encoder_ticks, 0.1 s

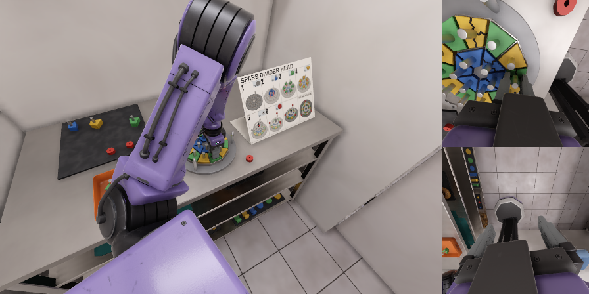R joints 151 45 66 107 -3 -123 99, 388 -171 385, 0 0 -100, 0 -100 0, 94. L joints 141 5 -36 118 46 -37 -68, 372 459 58, 0 0 -100, -23 -97 0, 24. Torso joints 734. Base. Head 52 48. Camera 99 62 629, 41 53 -74, 79 -62 0
3762,2561,2794,3268,2019,648,3177,94,3653,2105,1639,3390,2568,1629,1280,24,734,0,0,2048,2639,2594

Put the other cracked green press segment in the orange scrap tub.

3762,2560,2794,3268,2019,647,3177,94,3653,2105,1639,3390,2568,1628,1280,0,734,0,0,2048,2638,2594
